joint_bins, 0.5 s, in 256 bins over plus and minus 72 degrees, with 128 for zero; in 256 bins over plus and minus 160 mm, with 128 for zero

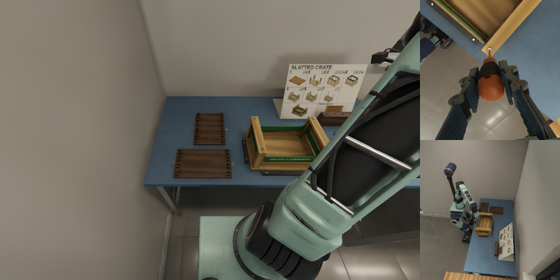R joints 33 18 -19 88 6 74 -109, 360 -361 322, 1 0 -100, 83 -56 0, 31. Torso joints 367. Base. Head 0 53. Camera -5 135 688, 61 0 -79, 0 -100 0

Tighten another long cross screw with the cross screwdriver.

128 129 128 128 128 127 130 40 128 128 128 128 128 128
